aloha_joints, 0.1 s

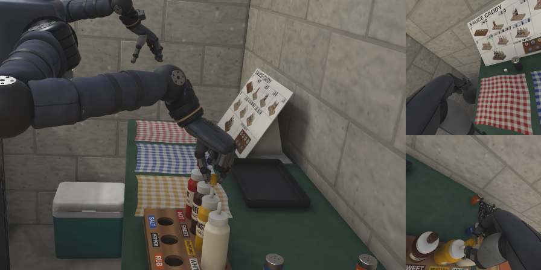R joints 110 109 -111 132 -127 70 -124, 381 -472 213, 1 -1 -100, 89 -46 2, 3, tips 15 34 124, 16 59 125, 7 45 63, -10 43 56, -22 42 51. L joints 57 88 -42 132 67 -85 63, 431 375 302, 0 0 -100, -94 -34 0, 96, tips 15 12 123, 21 -106 124, 4 -106 125, -13 -107 122, -28 -104 102. Torso joints 790. Base. Camera 33 -1267 605, 35 88 -33, 94 -34 9
[1.001, 1.537, -0.734, 2.311, 1.163, -1.482, 1.095, 1.00, 0.015, 0.012, 0.123, 0.021, -0.106, 0.124, 0.004, -0.106, 0.125, -0.013, -0.107, 0.122, -0.028, -0.104, 0.102, 1.923, 1.905, -1.937, 2.307, -2.216, 1.223, -2.167, 0.03, 0.015, 0.034, 0.124, 0.016, 0.059, 0.125, 0.007, 0.045, 0.063, -0.010, 0.043, 0.056, -0.022, 0.042, 0.051, 0.790, 0.000, 0.000, 0.000]

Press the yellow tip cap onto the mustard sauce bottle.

[1.002, 1.536, -0.734, 2.311, 1.163, -1.484, 1.095, 1.00, 0.015, 0.012, 0.123, 0.021, -0.106, 0.124, 0.004, -0.106, 0.125, -0.013, -0.107, 0.122, -0.028, -0.104, 0.102, 1.915, 1.910, -1.949, 2.314, -2.244, 1.209, -2.155, 0.00, 0.016, 0.049, 0.118, 0.018, 0.044, 0.119, 0.007, 0.045, 0.063, -0.011, 0.043, 0.055, -0.021, 0.041, 0.051, 0.790, 0.000, 0.000, 0.000]
